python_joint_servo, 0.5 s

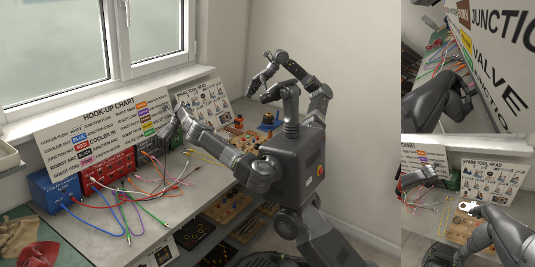R joints 143 72 -88 101 -58 95 -121, 393 -281 332, -27 55 -79, 94 -3 -34, 96, tips 15 -12 123, 21 106 124, 4 106 125, -13 107 122, -28 104 102. L joints 111 -2 -114 39 -99 99 -50, 683 124 78, 18 0 -98, 0 -100 0, 0, tips 17 -38 107, 19 -53 109, 7 -45 63, -10 -43 56, -22 -42 51. Torso joints 169. Base. Camera -428 1182 974, 56 -69 -47, -77 -64 2
right.servo_j([2.500, 1.249, -1.539, 1.763, -1.015, 1.660, -2.113])
right.gripper.move(0.096)
right.move_thumb(0.015, -0.012, 0.123)
right.move_index(0.021, 0.106, 0.124)
right.move_middle(0.004, 0.106, 0.125)
right.move_ring(-0.013, 0.107, 0.122)
right.move_little(-0.028, 0.104, 0.102)
left.servo_j([1.944, -0.043, -1.995, 0.677, -1.723, 1.734, -0.877])
left.gripper.move(0.000)
left.move_thumb(0.017, -0.038, 0.107)
left.move_index(0.019, -0.053, 0.109)
left.move_middle(0.007, -0.045, 0.063)
left.move_ring(-0.010, -0.043, 0.056)
left.move_little(-0.022, -0.042, 0.051)
torso.move(0.169)
base.move(0.000, 0.000, 0.000)

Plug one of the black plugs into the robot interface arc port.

right.servo_j([2.502, 1.247, -1.538, 1.763, -1.014, 1.662, -2.112])
left.servo_j([1.961, -0.012, -1.994, 0.748, -1.719, 1.736, -0.837])
left.move_thumb(0.021, -0.063, 0.087)
left.move_index(0.025, -0.028, 0.086)
left.move_ring(-0.010, -0.043, 0.055)
left.move_little(-0.021, -0.042, 0.051)
base.move(0.000, 0.000, -0.001)
